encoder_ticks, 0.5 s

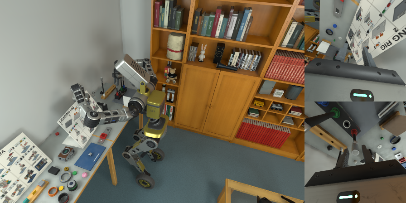R joints 106 63 -99 102 -78 84 159, 452 -279 205, 9 15 -98, -87 50 0, 40. L joints 129 57 -110 99 -57 82 -31, 442 224 314, 11 -33 -94, 95 32 0, 45. Torso joints 324. Base. Camera -389 1094 1227, 24 -75 -62, -94 -33 3
3257,2760,921,3210,1162,3008,3858,40,3517,2698,793,3180,1396,2982,1699,45,324,0,0,2048

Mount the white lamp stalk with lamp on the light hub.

3323,2587,924,2983,1205,3128,3811,40,3517,2698,793,3179,1396,2982,1698,45,324,0,0,2048
